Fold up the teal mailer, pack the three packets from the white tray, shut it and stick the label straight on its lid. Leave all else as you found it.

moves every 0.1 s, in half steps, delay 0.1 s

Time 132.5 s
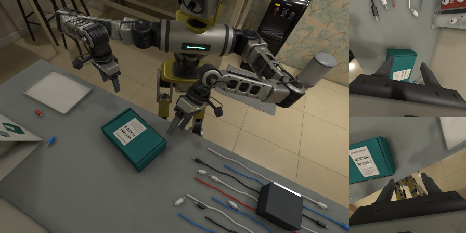C556 R448638379500600500428500570070e403605431 L512635326460582459443443441070e605606350

hold
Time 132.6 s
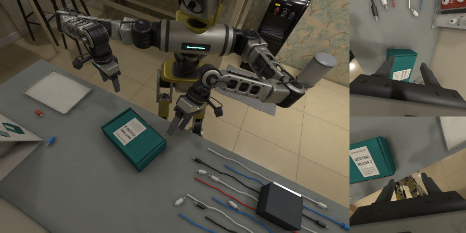C556 R448638379500600500428500570070e403605431 L512635326460582459443443441070e605606350

done
